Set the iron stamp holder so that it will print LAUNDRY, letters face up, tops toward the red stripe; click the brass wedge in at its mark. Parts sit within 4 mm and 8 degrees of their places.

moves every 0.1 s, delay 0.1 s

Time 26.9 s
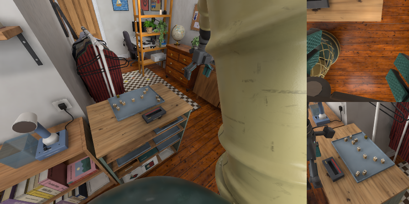C541 R563574391500600500597500526112e512463295

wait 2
R498503500499499500500
R496507500498496500500
R494513500496494500500e507501508
R492517500494492500500e510502512
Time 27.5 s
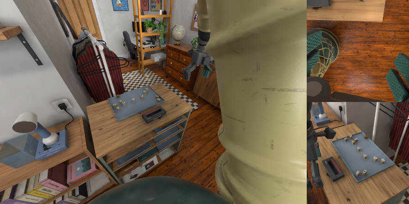C541 R562576391500600498596501529112e513463296

R490521500493489500500e511503516
R488525499492487500500e513504518
R485528499491485501500e516505521
R483531498490482501500e518507524
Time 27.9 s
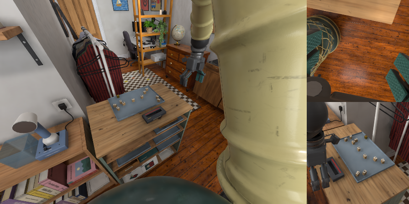C541 R556587390502599485588506548112e519465305

R482533498489480502500e521509526
R480535497488479503500e523511528
R478535498489477503500e525512530
R477534498489475504500e527513531
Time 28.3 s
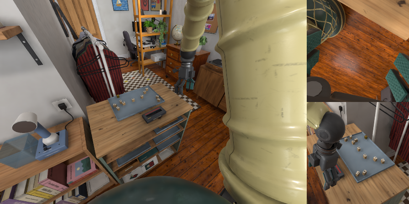C541 R549600390505596471571517568112e526468314

R476534497489474506500e529516531
R475533498490474507500e530518531
R474531500491473507500e532520531
R473528501492472508500e534522531
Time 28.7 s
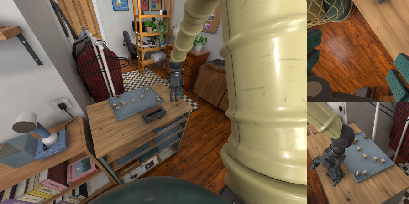C541 R538615389512591459538534586112e537475327

R473526503494472509500e535524530
R473524505495473510500e535525529
R473520508496473511500e536527527
R474517510498474512500e537529525
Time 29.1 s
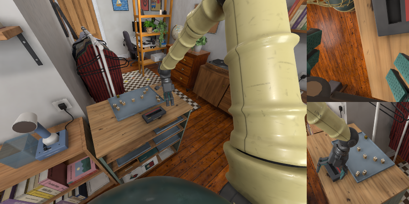C541 R525627391518588457489545588112e555488343

R476513513500475512500e537529522
R478509516501477511500e537530521
R479506519503478511500e537530518
R481503521504480511500e536530515
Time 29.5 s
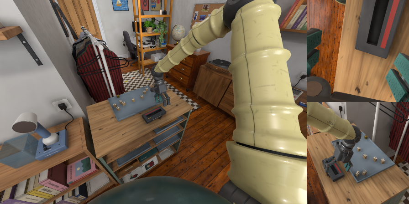C541 R516631397518591463455541579112e566498351

R484500522505482511500e535530513
R488497524506484510500e534528510
R491495526507485509500e533528508
R494493527508487508500e531527506
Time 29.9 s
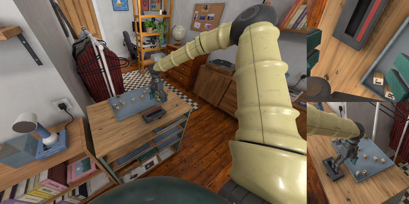C541 R510631409512596476428525564112e584514358

R498491526508489507500e530525504
R501490525508490506500e527523503
R502490524508492506500e525521501
R504490522507493505500e522519500
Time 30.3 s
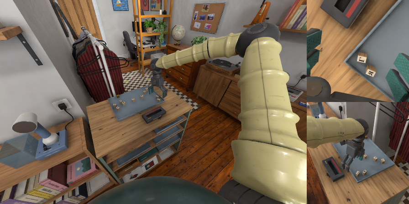C541 R509627419506599487418512555112e593522359

R506490520506494504500e519516500
R506491518506496503500e516513499
R505493515505497502500e513512499
R505494511504498501500e511510499
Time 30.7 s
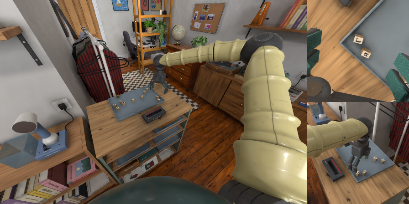C541 R512623427501600496413503549112e601529359

R504494508503498501500e508506499
R502497504502499501500e505503499
R501499502e502502500
hold
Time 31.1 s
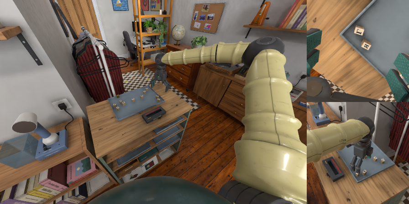C541 R513621430500600500412500547112e604532359

hold
hold
R499499499
hold
R499499499
R499499499
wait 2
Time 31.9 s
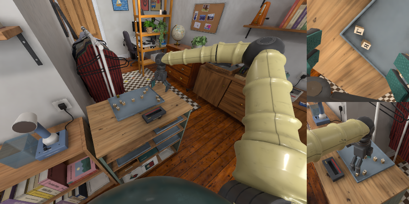C541 R513621430500600500412500547112e605532359

R496504494500500500460
R492510488500500500460
R490517484501500500460
R489522484501501500460
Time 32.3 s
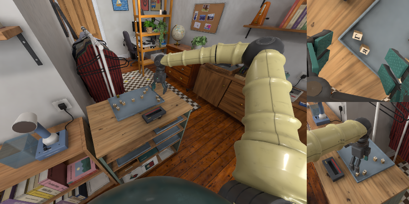C541 R511624427500600500412500547075e604532359

R493521489500501500470e497507504
R497516496e498508504
R500508499e500505502
R500503499e500502501
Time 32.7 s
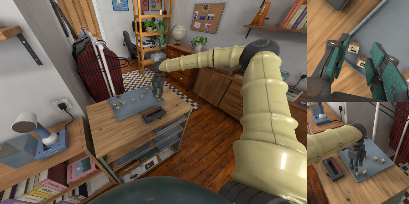C541 R509632423500600500412500548038e603535360

Re501501500
hold
hold
hold
hold
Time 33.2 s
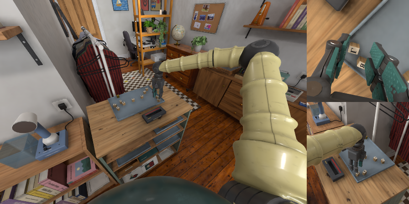C541 R509633423500600500412500548038e603535360

R500500501
hold
R500500500
hold
hold
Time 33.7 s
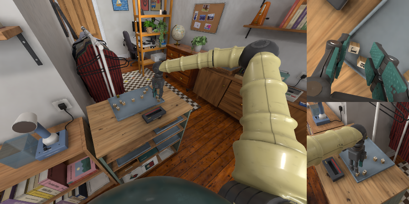C541 R509633424500600500412500548038e604535360

R500503497500500499500
R500508494
R500515494
R500519496
R500519498
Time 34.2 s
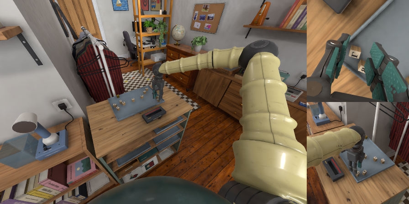C541 R509637422501600500412500548038e603537361

R500516499e500509503
R499509499500501500500
hold
hold
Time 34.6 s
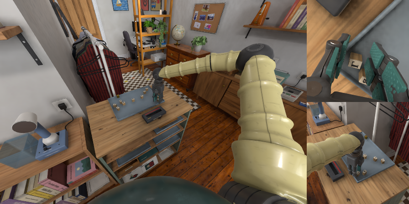C541 R509643421501600500413501549038e602539362

R500500500500500500462
hold
hold
hold
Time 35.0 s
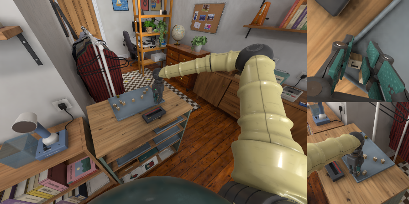C541 R509643421501600500413501549021e603539362

hold
hold
R500490499
R499478497
R499465488501504501500e511484489
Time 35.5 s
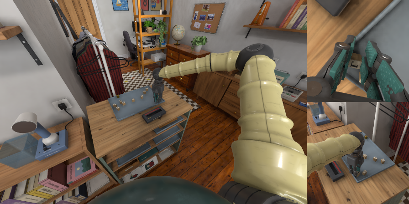C541 R509640421501600500413500549021e603536361

R499459475501509502500e518480484
R500469456502516503500e524479479
R499486442503522504500e526482478
R499501443504523504500e522488481
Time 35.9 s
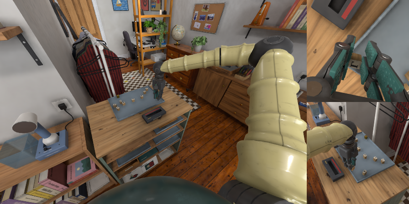C541 R509628411498600503420497560021e610530355

R499509453503521504500e514492487
R499515470502515502500e506498495
R499515486501508501500
R499510496500504501500
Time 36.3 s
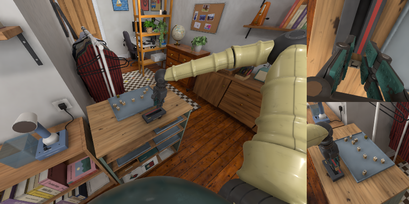C541 R509631391495599510443488581021e617526350

hold
hold
hold
R501502500500499500500
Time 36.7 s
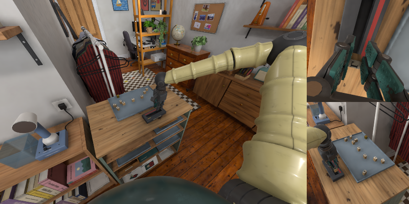C541 R509633390494599510445488582021e617527350

R502505500499498500500
R502507500
R500509500
R499510499
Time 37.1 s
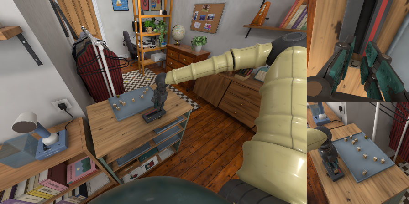C541 R510634390494599509443489582021e617528350

R499510499
R500507499
R501504499
R501503500497500498500
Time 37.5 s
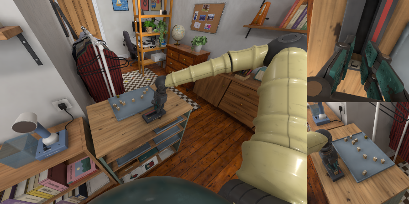C541 R510639390494599509443489581021e616529351

R500504502494500496500
R500505503494500496500
R500504502495500497500
R501502501e496504504
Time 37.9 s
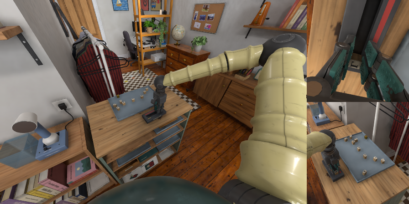C541 R510640391498600502443497582021e612529353

R500502500e499504502
R500502500e500502501
Re499501501
hold
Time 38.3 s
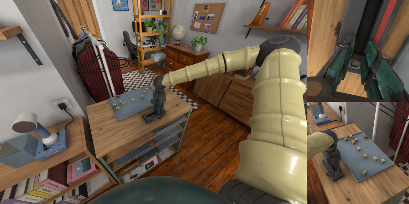C541 R510641391499600501443498582021e612531354

hold
R500500500500500500510
hold
hold
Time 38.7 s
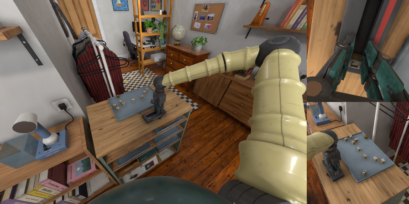C541 R510641391499600501443499582031e612531354

hold
R500498499
R499490499500501500500
R497481500500503500500
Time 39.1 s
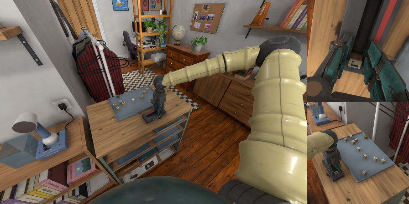C541 R510640391499600501443499582031e612530354

R487475502500511499500
R475475504500520499500e478484504
R464482506500531500500e467484509
R460490507500540500500e459483511
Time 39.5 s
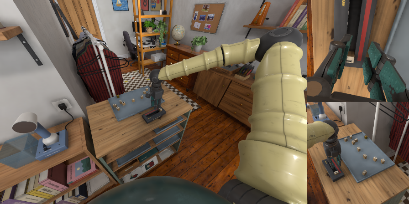C541 R503631392500600501462499593031e608525354

R459495506500544500500e453481510
R458497506500545500500e452484509
R458498507500545501500e452485507
R459499507500545501500e452486506
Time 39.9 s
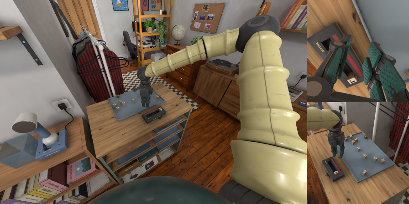C541 R483629396501600501535499594031e583516359

R459500507500546501500e451487504
R459500507500546500500e450488502
R459500507500545500500e449489499
R459499506500545501500e450490497
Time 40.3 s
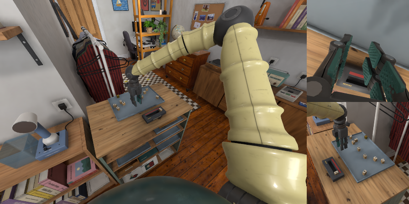C541 R465629399501600500586499551031e561511360

R459500506501546501500e450491496
R459500507501546501500e449493495
R459503507500545501500e448495493
R459506507500545501500e448499492
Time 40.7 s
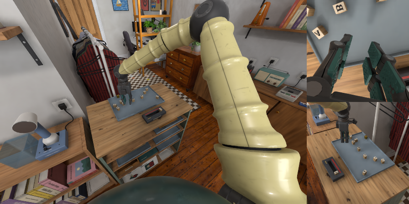C541 R448629402501600500599499485031e539508358

R462511506500541500500e451504494
R466516505501535500500e457508495
R478518504501524501500e470508497
R490517501500513501500e483507500
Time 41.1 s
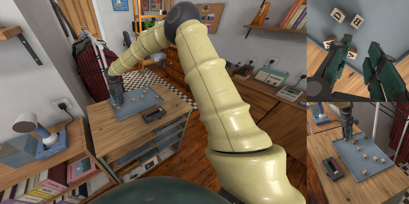C541 R434635404501600500578499438031e521511355

R498510500500505501500e494504501
Re499501500
R500500500501500500500
hold
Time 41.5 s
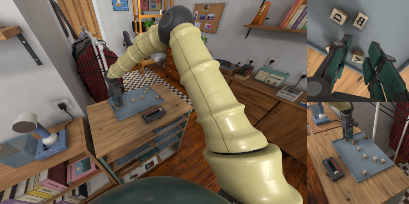C541 R433638404500600500575500434031e519512356

hold
R502502498
R504504497499499500500
R503506498
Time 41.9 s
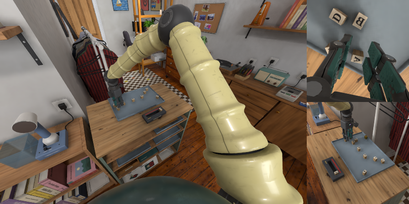C541 R433639404500600500575500434031e518511355

R502509499
R501510499
R500508500e500505503
R500504500e501504503
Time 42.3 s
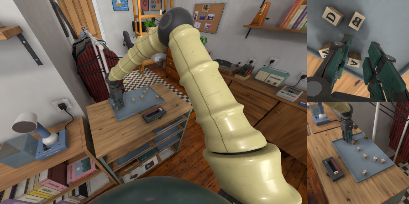C541 R434643404500600500576500435031e518513357

hold
hold
R499500500500500500469
R500500500
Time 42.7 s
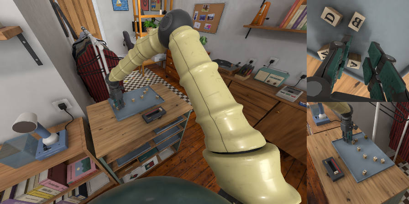C541 R434643404500600500576500435026e518514357

R500500500
hold
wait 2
R500491500
R501481499500499500500
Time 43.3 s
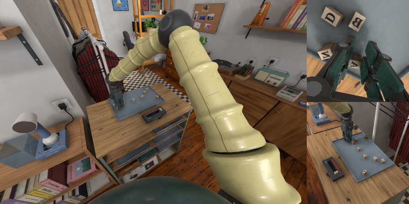C541 R434643404500600500576500435021e518514357

R504472498500494500500
R509469497500488500500e520486497
R519474496500479499500e531489501
R529482494499469498500e538493504
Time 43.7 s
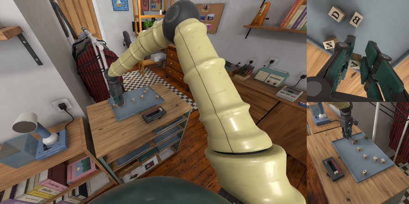C541 R437631403500600500584500445021e527507355

R534488493499462498500e542497505
R536493492499459498500e543500506
R536497492499458498500e543503506
R536498492500457498500e542504505
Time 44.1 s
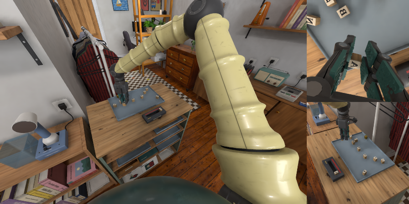C541 R452627400503600500600497499021e546506357

R536499492500457498500e542505503
R536499492500457498500e542505502
R536500492501458498500e542506501
R536500492501458498500e543506499
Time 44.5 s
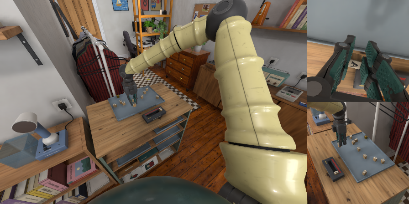C541 R465626397504600502585495553021e560508358

R536500492501457498500e545508497
R535499492501457499500e546509496
R535500492501457499500e547510494
R536500492501458499500e548512492
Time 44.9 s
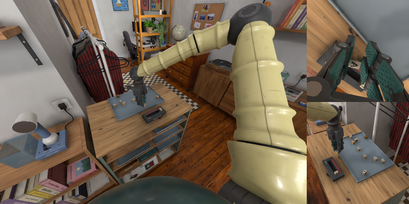C541 R483626393502600507528492596021e585512356

R536502492502458499500e549515491
R535503492502458500500e549516489
R534507492501463500500e545517489
R531509493501470499500e539519490
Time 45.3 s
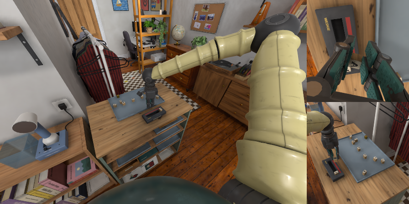C541 R498628390497599510467490594021e606519352

R521512495500480499500e525514494
R511513497500490500500
R503508499500496500500
hold
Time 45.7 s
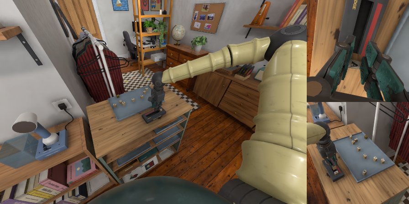C541 R506633388495599509444489582021e613524350

hold
R500506501
R499512502499500501500
R499514501
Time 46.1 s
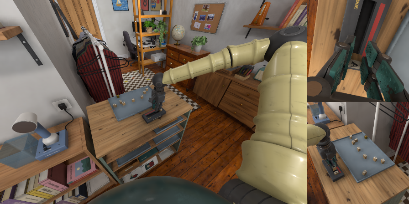C541 R506634388495599509444489582021e613524351

R500512500
R500507498
R501503498
R501503501497500498500
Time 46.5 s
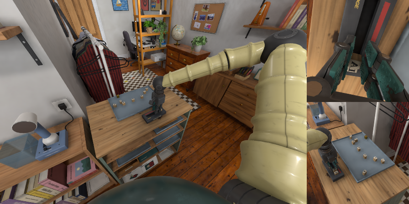C541 R506639388494599508444490582021e612526352

R501504503494500496500e492505507
R500505503494500496500
R500504503495500497500
R500502502
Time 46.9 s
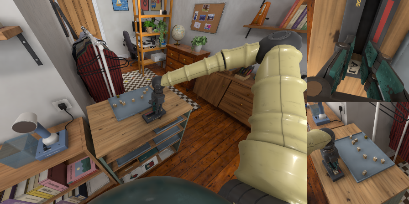C541 R507641389498600501444498583021e609528355

R500502501
hold
hold
hold
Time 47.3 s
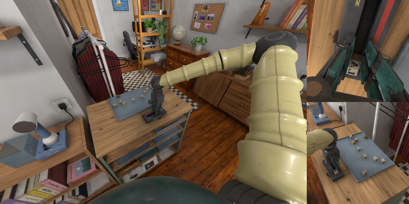C541 R507641389499600499444500583021e608528355

R501501500500500499517
hold
hold
hold
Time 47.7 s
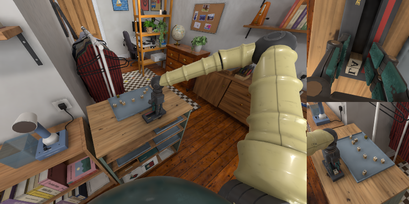C541 R507641389500600499444501583038e608528355

R499495500
R499487500501501500500
R497478508501505500500
R493472522500511500500e494491499
